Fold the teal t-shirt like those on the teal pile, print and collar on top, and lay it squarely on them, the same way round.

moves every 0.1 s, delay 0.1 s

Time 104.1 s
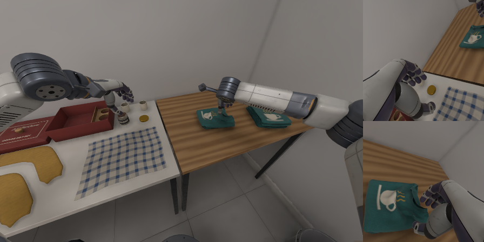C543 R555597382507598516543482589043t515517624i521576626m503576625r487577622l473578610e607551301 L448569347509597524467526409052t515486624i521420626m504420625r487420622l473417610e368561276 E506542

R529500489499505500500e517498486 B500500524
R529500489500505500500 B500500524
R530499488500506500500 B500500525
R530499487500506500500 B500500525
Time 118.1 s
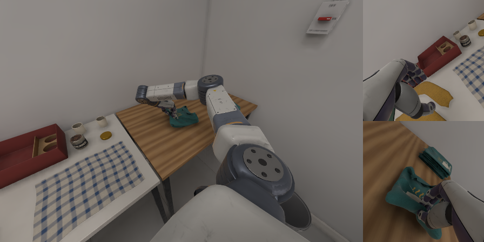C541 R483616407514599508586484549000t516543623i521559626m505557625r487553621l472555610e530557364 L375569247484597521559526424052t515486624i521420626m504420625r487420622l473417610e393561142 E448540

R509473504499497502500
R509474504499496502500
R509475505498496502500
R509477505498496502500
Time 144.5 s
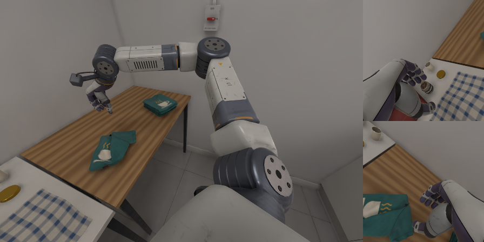C541 R418576359501600500406501535042t515519625i521575625m504575626r487576622l473577609e523527358 L375569247484597521559526424052t515486624i521420626m504420625r487420622l473417610e394562141 E448540

R474500481500495501500 B500500474
R475500481500495500500 B500500475
R476500480500494500500 B500500475
R477500480500494500500e477497493 B500500475
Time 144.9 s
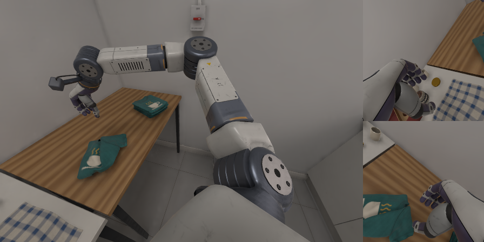C541 R408576351500600500404500528042t515519625i521575625m504575626r487576622l473577609e513527356 L375569247484597521559526424052t515486624i521420626m504420625r487420622l473417610e393562141 E448540

R477500480500494500500 B500500474
R477500480500495500500 B500500475
R478500479500495501500 B500500476
R478500479500495501500 B500500476
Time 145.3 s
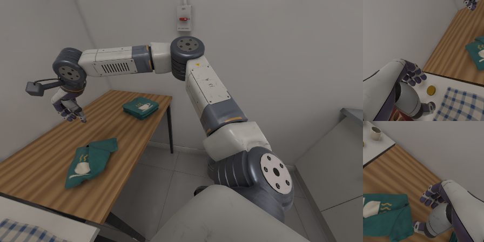C541 R398577343500600500402501521042t515519625i521575625m504575626r487576622l473577609e504526353 L375569247484597521559526424052t515486624i521420626m504420625r487420622l473417610e393562141 E448540

R479499479500495500500 B500500476
R480500479500495500500e478498489 B500500476
R480500479500495500500 B500500477
R481500479500495500500 B500500477
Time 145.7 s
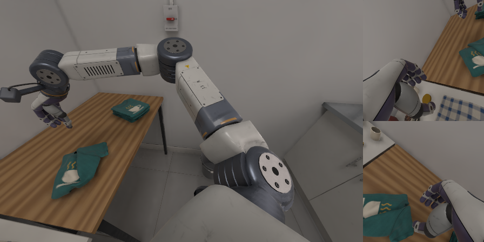C541 R390577334500600500401500514042t515519625i521575625m504575626r487576622l473577609e495527349 L375569247484597521559526424052t515486624i521420626m504420625r487420622l473417610e394562141 E448540

R482501478500495500500 B500500477
R483500479500495501500 B500500478
R483500480500495501500 B500500479
R484500479500496500500 B500500479
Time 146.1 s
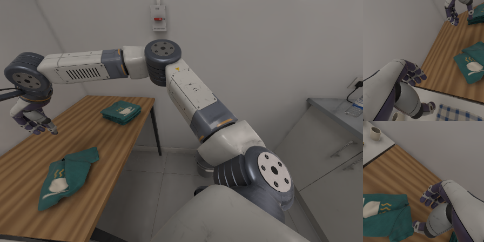C541 R383577326500600500400500507042t515519625i521575625m504575626r487576622l473577609e488528345 L375569247484597521559526424052t515486624i521420626m504420625r487420622l473417610e393562141 E448540

R484500479500496500500e483499487 B500500479
R485500480500496500500 B500500480
R486500480500496500500 B500500480
R487500481500496500500 B500500481
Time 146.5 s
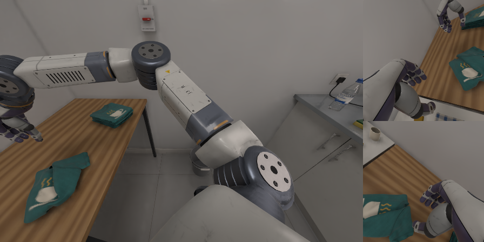C541 R377577318500600500400500501042t515519625i521575625m504575626r487576622l473577609e481528340 L375569247484597521559526424052t515486624i521420626m504420625r487420622l473417610e393562141 E448540

R488500481500496500500 B500500482
R488500482500496500500 B500500483
R489500482500496500500 B500500483
R490500483500496500500 B500500484
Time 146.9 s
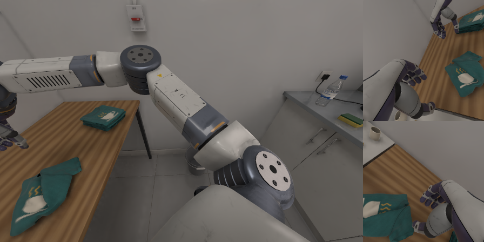C541 R372577310500600500400500495042t515519625i521575625m504575626r487576622l473577609e475529336 L375569247484597521559526424052t515486624i521420626m504420625r487420622l473417610e393562141 E448540

R490500484500497500500 B500500484
R491500484500497500500e490499488 B500500485
R491500485500497500500 B500500486
R492500486500497501500 B500500487
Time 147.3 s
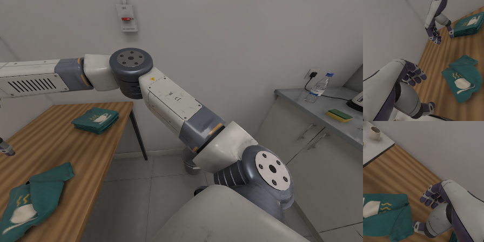C541 R368577304500600500400500491042t515519625i521575625m504575626r487576622l473577609e471530331 L375569247484597521559526424052t515486624i521420626m504420625r487420622l473417610e393562141 E448540

R493500486500497501500 B500500488
R494500488 B500500489
R494500489500498500500 B500500490
R494500489500498500500 B500500490
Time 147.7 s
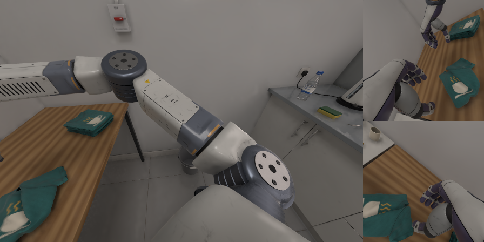C541 R365577299500600500401500487042t515519625i521575625m504575626r487576622l473577609e468531328 L375569247484597521559526424052t515486624i521420626m504420625r487420622l473417610e393562142 E448540

R495500489500498500500 B500500491
R496500491500498500500 B500500492
R496500492 B500500493
R496500493500499500500 B500500493
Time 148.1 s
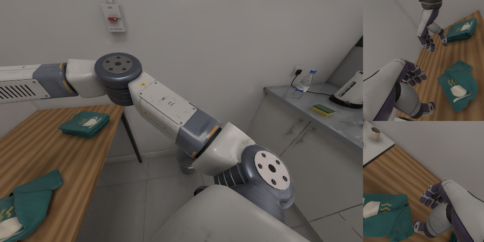C541 R363577295500600500401500485042t515519625i521575625m504575626r487576622l473577609e466532325 L375569247484597521559526424052t515486624i521420626m504420625r487420622l473417610e393562142 E448540

R497500494500499500500 B500500494
R498500495500499500500 B500500496
R498500496500499500500 B500500497
B500500497
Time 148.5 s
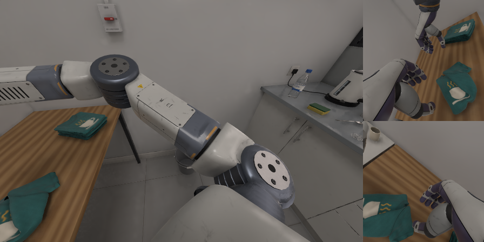C541 R362577292500600500401500483042t515519625i521575625m504575626r487576622l473577609e464532323 L375569247484597521559526424052t515486624i521420626m504420625r487420622l473417610e393562142 E448540

R499500498
hold
hold
hold
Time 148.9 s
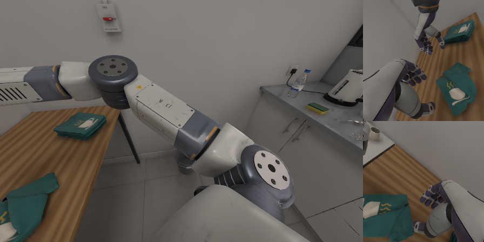C541 R362577292500600500401500483042t515519625i521575625m504575626r487576622l473577609e464533323 L375569247484597521559526424052t515486624i521420626m504420625r487420622l473417610e393562142 E448540

E505501
E524504
E555508
E589513
E618517
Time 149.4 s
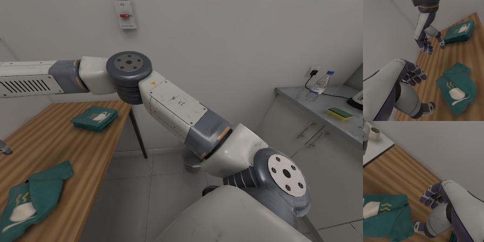C542 R371576310500600500400500496042t515519625i521575625m504575626r487576622l473577609e476532327 L378569264487597523548526416052t515486624i521420626m504420625r487420622l473417610e382561157 E456541

E634519
E637520
E624518
E598514
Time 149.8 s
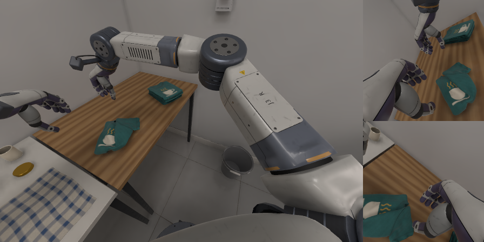C546 R433575368500600500413500550042t515519625i521575625m504575626r487576622l473577609e531531326 L415567325501597526496526404052t515486624i521420626m504420625r487420622l473417610e361560233 E488546

E562509
hold
hold
hold
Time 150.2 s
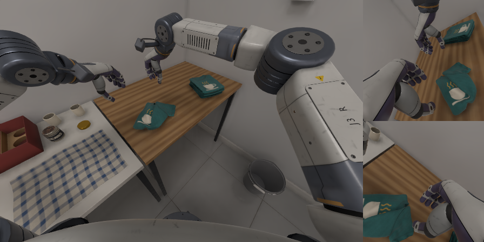C549 R472574382500600500430500572042t515519625i521575625m504575626r487576622l473577609e555530315 L443567346508597525470526408052t515486624i521420626m504420625r487420622l473417610e366559272 E504548

hold
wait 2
R502503501500502500500t500503500i500497500m500497500r500497500l500497500
R504507503500505500500t500506499m500498499
R506511504500508500500t500503500i500497500m500498500
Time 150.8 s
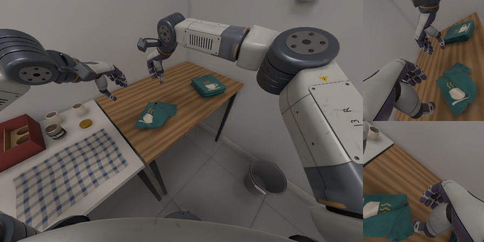C549 R474575382500600500432500573039t515520625i521574625m504573626r487574622l473576609e556530315 L444567346508597525470526408052t515486624i521420626m504420625r487420622l473417610e367559273 E504548

R507514505500510500500
R508517506501511500500
R509519507501512500500
R510522507500513500500
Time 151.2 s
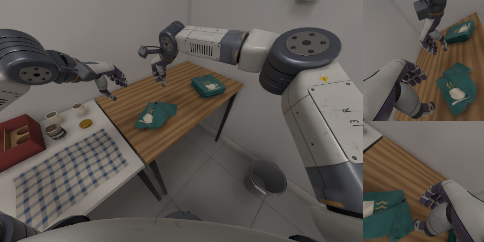C549 R476581384500600501443499582035t515522625i521572625m504572626r487573622l473574609e557530315 L444567346508597525470526408052t515486624i521420626m504420625r487420622l473417610e367559273 E504548

R510525507500514500500
R510528507500514500500e498501500
R510529507501514500500
R511529507501514500500
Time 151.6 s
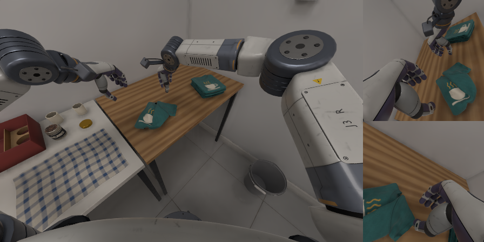C549 R480591387500600501459499591035t515522625i521572625m504572626r487573622l473574609e557531315 L444567346508597525470526408052t515486624i521420626m504420625r487420622l473417610e366559272 E504548

R511532506500514500500e500517504
R510532506500513500500e499520505
R510532506501513500500e500522505
R510531505501513500500e499523505
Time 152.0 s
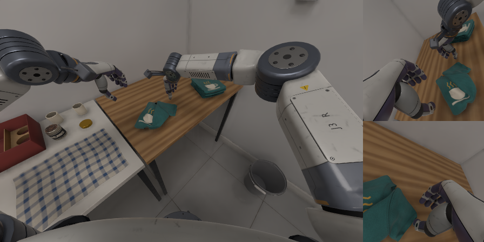C549 R485603390500600501477499597035t515522625i521572625m504572626r487573622l473574609e557536317 L444567346508597525470526408052t515486624i521420626m504420625r487420622l473417610e366559272 E504548

R510532504501513500500e500525504
R509531504501510500500e500527504
R506531503501508500500e500528503
R504531501e500529503
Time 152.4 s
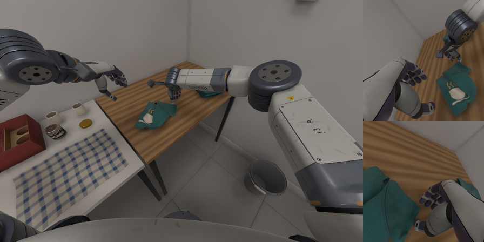C549 R488615392500600503492497600035t515522625i521572625m504572626r487573622l473574609e557546318 L444567346508597525470526408052t515486624i521420626m504420625r487420622l473417610e367559273 E504548

R501529500500502500500e500526501
R501526500e499523500
R500521500e500523500
R500513500
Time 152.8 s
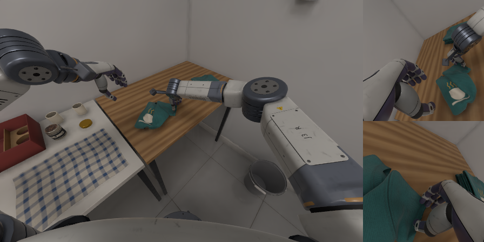C549 R489626392500600503496497600035t515522625i521572625m504572626r487573622l473574609e557556319 L444567346508597525470526408052t515486624i521420626m504420625r487420622l473417610e367559273 E504548

hold
hold
hold
Ri500499500m500499500r500495500l500495500
Rt500507499i500496499m500497499r500493500l500494500
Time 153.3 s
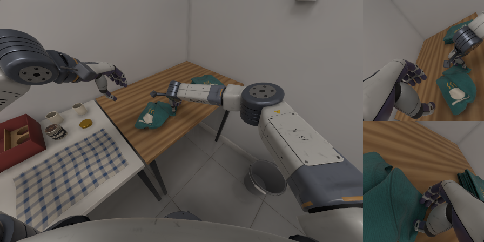C549 R489628392500600503495497600035t515522624i521572625m504572626r487573622l473574609e557560319 L444567346508597525470526408052t515486624i521420626m504420625r487420622l473417610e367559273 E504548

Rt501514497i500493499m500496499
Rt501518495i500491498m500495498l500497500
Rt501514496i500492498m500495499r500498500l500497500
Rt501508498m500496500r500497500l500497500
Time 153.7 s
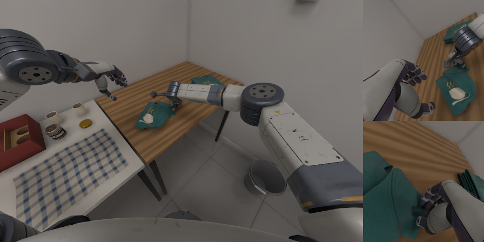C549 R489628392500600503495497600015t516536621i521564624m504567624r487566621l473568609e557560319 L444567346508597525470526408052t515486624i521420626m504420625r487420622l473417610e367559273 E504548

Ri500497500m500497500l500497500
Rt500503500i500497500m500497500r500497500l500497500
Rt500503500m500497500r500497500l500497500
Rt500503500i499496500m500497500r500497500l500497500
Rt500503499m500497500r500497500
Rt500504499i500496499m500497500r500497500l500497500
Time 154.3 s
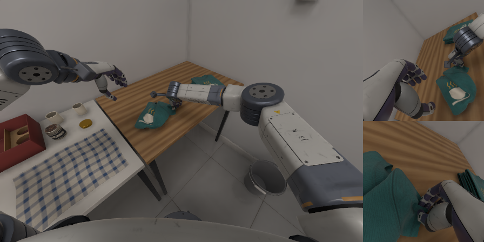C549 R489629392500600503495497600003t517542621i521559624m504562624r487561622l473563609e557560319 L444567346508597525470526408052t515486624i521420626m504420625r487420622l473417610e367559273 E504548

Rt500505499i500495499m500497500r500497500l500497500
hold
Rt500506498m500497499r500498500l500498500
Ri500494498m500497499r500498500l500498500
Rt500507497
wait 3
R501498500 L500502505t500494500i500505500m500505500r500505500l500509500
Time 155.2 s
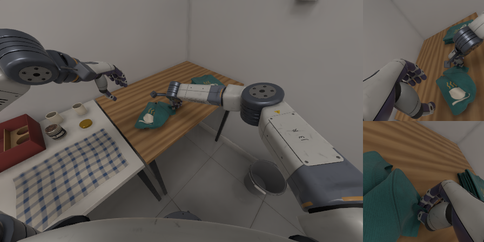C549 R489628392500600503495497600001t517542621i521558624m504559624r487556622l473558609e557560319 L444567346508597525470526408052t515486624i521420626m504420625r487420622l473417610e367559273 E504548

R502495500t500507498 L501505511499499500500
R504491500 L502508517498499501500i500505500m500505500r500505500l500503500
R505489500i499493498m500497499 L503510521497499501500t500496500i500506500m500505500r500505500l500502500
R507487500t500508497r500499500l500499500 L503512524497499501500t500496500m500505500r500504500
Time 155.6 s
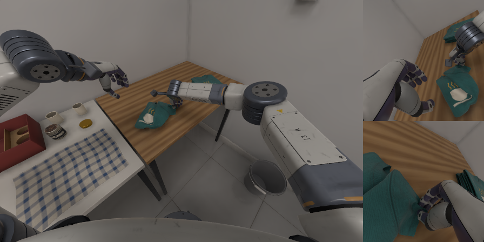C549 R490626392500600503495497600001t517543622i521558624m504559624r487556622l473558609e558559319 L444569351508597523471524408041t515481624i521425626m504425625r488425622l472424610e368560276 E504548

R508487499 L503514526497499501500m500501500
R511489499i500492498m500497500 L503517528497499501500m500501500
R514491499r500499500l500499500 L503519530497498501500
R517493499m500496499 L504520531497498502500
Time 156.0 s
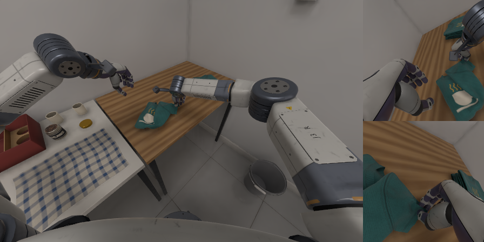C549 R494622391500600503495497600001t517542622i521558625m504558625r487555622l472557609e562556319 L445575361506598518472519406034t515477624i521429626m504428625r488428622l472426610e372564284 E504548

R519493498t500509497i500492497r500499500l500499500 L505521531497498502500m500501500
R521494497r500499500l500499500e519492498 L506522531497499501500
R522496497e520492497 L506524530496499501500
R522498498t500510496i499492497r500499500 L505525529496498501500
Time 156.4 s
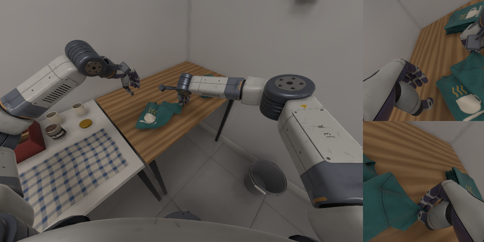C549 R502619390500600503496497600000t517542622i521558625m504557625r487554622l472555609e569554318 L447583373504599514473514405033t515477624i521429626m504429625r488428622l472426610e378567292 E504548

R521498498m500496499 L506526529497498501500
R520500498 L506527527497499501500e515505515
R518500497 L506527525497499501500e515505514
R517501497i500491497l500499500 L505525523498499501500
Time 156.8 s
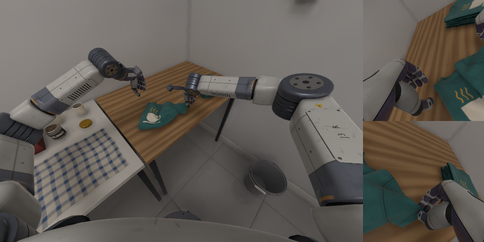C549 R510618390500600503496497600000t517542622i521558625m504556625r487553622l472555609e577552317 L449594384502600508475508404033t515477624i521429626m504429625r488428622l472426610e385571299 E504548

R516501497 L505525520498499501500
R515502498 L504522518498499501500
R514502498t500510496 L504520515498499501500
R511502498 L504517512
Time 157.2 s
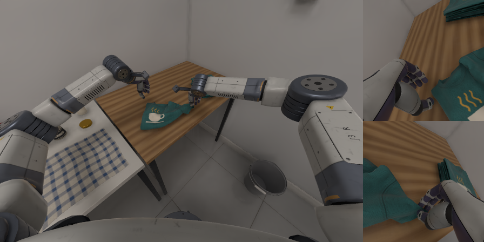C549 R516619389500600503495497600000t517542622i521558625m504556625r487553622l472554609e583552315 L451603392501600504476505403033t515477624i521429626m504429625r488428622l472426610e391574304 E504548

R508502499r500499500 L503513509499499500500
R504501499 L501508505
L500503502
hold
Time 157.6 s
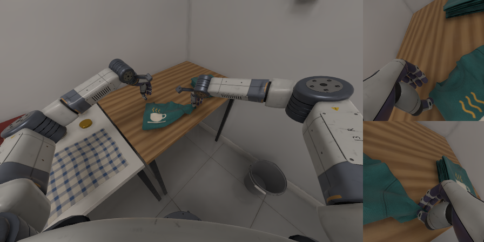C549 R519620388500600503495497600000t517542622i521558625m504556625r487552622l472554609e586552314 L452608395501600503477503403033t515477624i521429626m504429625r488428622l472426610e394575306 E504548

hold
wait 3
L499502499500498500500
L498506499500496500500
L498510499500494500500
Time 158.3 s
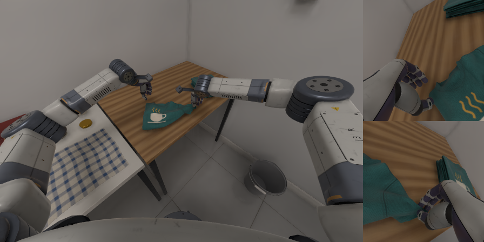C549 R519619388500600503495497600000t517542622i521558625m504556625r487552622l472554609e586552314 L452608395501600503478503403033t515477624i521429626m504429625r488428622l472426610e394576306 E504548

L497513499500493500500
L498517499499493500500
L498521499499494500500
L498522499500495500500
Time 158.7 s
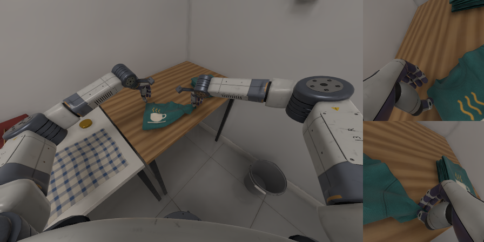C549 R519619388500600503495497600000t517542622i521558625m504556625r487552622l472554609e586552314 L451613395501600503487503401033t515477624i521429626m504429625r488428622l472426610e395578306 E504548

L499523499500495500500
L499523499
L500523500500498500500
L500520500
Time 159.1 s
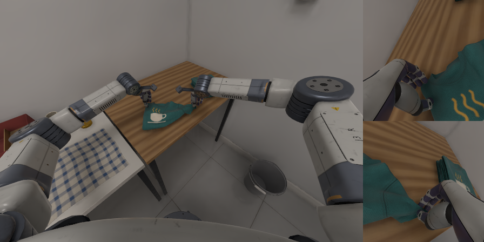C549 R519619388500600503495497600000t517542622i521558625m504556625r487552622l472554609e586552314 L451622394500600502493503400033t515477624i521429626m504429625r488428622l472426610e395582305 E504548

L500516500
L500509500
hold
hold
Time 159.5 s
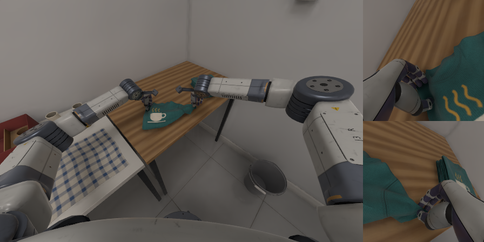C549 R519619388500600503495497600000t517542622i521558625m504556625r487552622l472554609e586552314 L451628395501600503494503400033t515477624i521429626m504429625r488428622l472426610e396584304 E504548

hold
Lt500497500i500503500m500501500r500507500l500507500
Lt500490498i500506498m500503499
Lt501484497i500509498m500504499
Lt501484496i500509498m500505499r500503500l500503499
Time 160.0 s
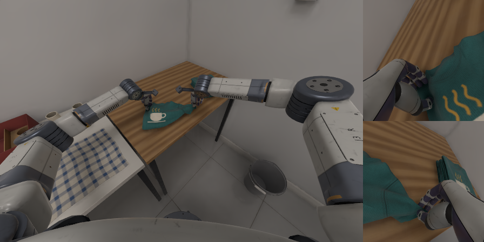C549 R519619388500600503495497600000t517542622i521558625m504556625r487552622l472554609e586552314 L451628395501600503494503400029t515475624i521432625m504430625r488433622l472431610e396584305 E504548

Lt501488497r500502500l500503500
Lt501492498i499505499m500504500r500503500l500503500
L500502500i499504500m500504500r500503500l500503500
Lt500495499i500504500r500503500l500503500
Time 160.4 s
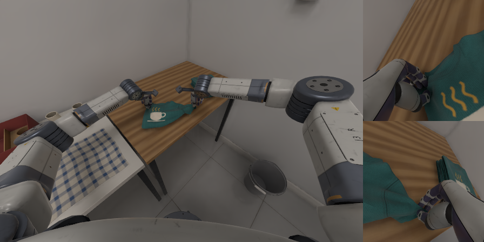C549 R519619388500600503495497600000t517542622i521558625m504556625r487552622l472554609e586552314 L451628395501600503494503400009t516461621i521440624m504435624r488437622l472435609e396584304 E504548

L500503500t500495498i500505499m500504499r500504500l500503500
Lt500494498i500505498m500504499l500503500
Lt500494498i500505498r500503500l500503500
Li500505499
Lt500494498
Lm501503500r500501500
Lt500493498i500505499l500501500
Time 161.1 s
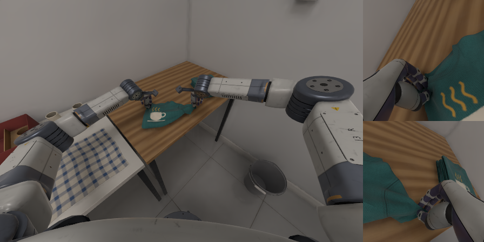C549 R519619388500600503495497600000t517542622i521558625m504556625r487552622l472554609e586552314 L451628395501600503494503400004t516460621i521443624m504439624r488442622l472441609e396585304 E504548

Lm500503499r500502500
Lt500492498i500506498m500504499l500501500
Lr500502500l500502500
Lt500491497i499507498
Lm500504499
Lr500501500
hold
Li500507498m500504499r500502500l501501500
Lt501490497
R500500500t500512495i499490496m501496498 L499500499t501488496i500509497m500505499
R500499499t501513495 L499495498500500501500t501487495l500501500
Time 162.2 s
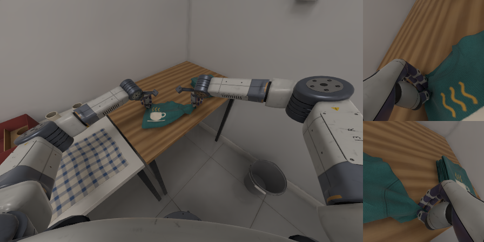C549 R519619388500600503495497600000t517542622i521558625m504556625r487552622l472554609e586552314 L451628395501600503494503400002t516459622i521443625m504441625r487446622l473444609e396584304 E504548

R499497498 L499488497t501487495i500510496m501505498r500501500l500501500e495492499
R499495496501500500500 L500481496501500500500e494490499
R499494494i500489496 L500476496502501500500i499511496r500501500l500501500e493489499
R499493493502501500500 L501473495502501500500m500503499
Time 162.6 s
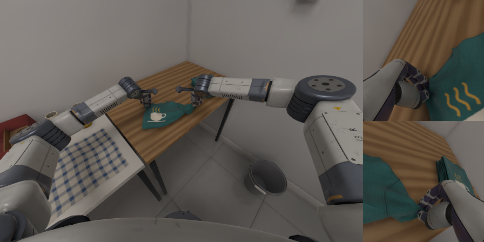C549 R519618387500600503496497600000t517543622i521558625m504556625r487552622l472554609e587552314 L450624394500600504494504400000t516458622i522443625m504444624r487447622l473445609e395582304 E504548

R499491494 L501470496503501500500
R499488493502501500500e503489498 L501468497503501499500t501487495r500501500
R500486493 L502466497503502499500m500504499l500501500
R501484493502501500500 L503464497503502500500
